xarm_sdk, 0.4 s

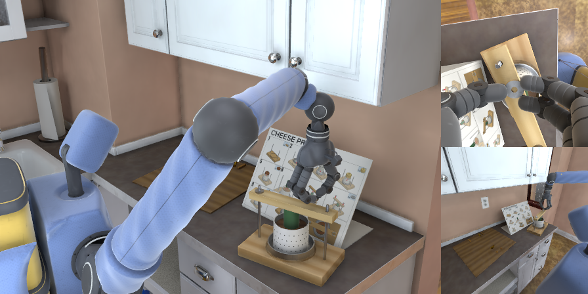R 638 -294 1147, -1 1 -100, -100 -4 1, 15, tips 0 -21 159, 15 16 160, -15 16 160. Base. Camera -139 -1287 1826, 41 83 -39, 89 -46 -3
arm.set_servo_cartesian([638.0, -294.3, 1147.2, 179.7, 0.9, -87.6])
arm.set_gripper_position(82)
arm.move_thumb(0.0, -21.0, 158.7)
arm.move_index(15.2, 16.3, 160.1)
arm.move_middle(-15.2, 16.1, 160.2)
base.move(0.0, 0.0, 0.0)

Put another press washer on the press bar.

arm.set_servo_cartesian([638.9, -297.5, 1147.0, 179.7, 0.0, -87.2])
arm.set_gripper_position(0)
arm.move_thumb(0.0, -15.6, 155.8)
arm.move_index(15.2, 12.7, 158.3)
arm.move_middle(-15.2, 12.8, 158.9)
base.move(0.0, -0.3, 0.0)
